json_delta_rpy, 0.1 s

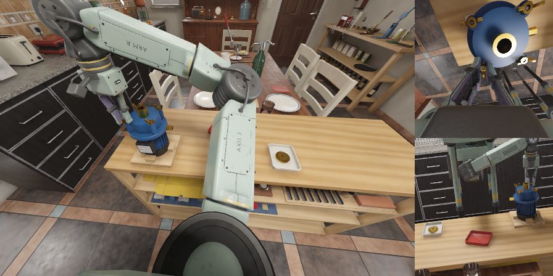R 561 300 214, 0 0 -100, -23 -97 0, 11. Base. Head 5 47. Camera 236 7 490, 68 6 -73, 9 -100 0

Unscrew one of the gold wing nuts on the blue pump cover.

{"arm": {"rotation": {"roll": 0.1, "pitch": 0.0, "yaw": 2.5}, "grip": 0.30}}
